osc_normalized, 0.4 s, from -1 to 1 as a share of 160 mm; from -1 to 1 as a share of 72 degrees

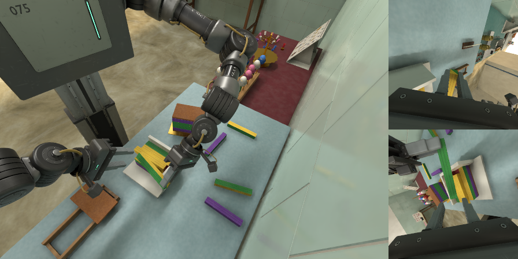R 373 -46 219, 0 71 -70, 0 -70 -71, 42. L 506 9 179, 0 -71 -71, 0 -71 71, 18. Base. Camera 708 -108 741, -41 45 -79, 69 72 5

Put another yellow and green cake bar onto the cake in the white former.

[0.000, 0.197, -0.196, 0.000, 0.000, 0.000, 0.24, 0.000, 0.000, 0.000, 0.000, 0.000, 0.000, 0.72, 0.000, 0.000, 0.000]
